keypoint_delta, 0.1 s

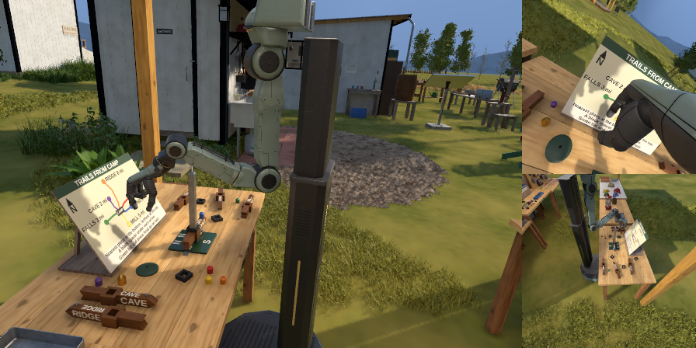R -403 512 1068, -3 100 -5, -97 -2 23, 19, tips 20 29 148, 20 83 150, 8 52 90, -13 48 80. Base. Camera 740, 2 33 94, 100 -5 0

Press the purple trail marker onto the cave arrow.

R503520465497500509504500496t500501500i500500500m500500500r500500501
